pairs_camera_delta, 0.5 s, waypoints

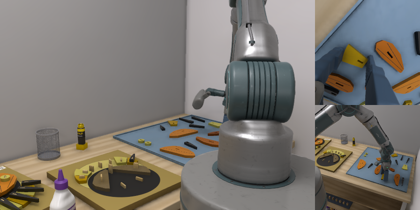R 264 130 1372, -10 96 27, -96 -16 23, 60. Base. Camera 472, 0 -97 -24

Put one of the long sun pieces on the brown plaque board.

position x=-83 y=-29 z=-68 rotation rx=+0.0 ry=-29.6 rz=-7.2 grip=-8 | base forward=+0 left=+0 turn_left=+0.0
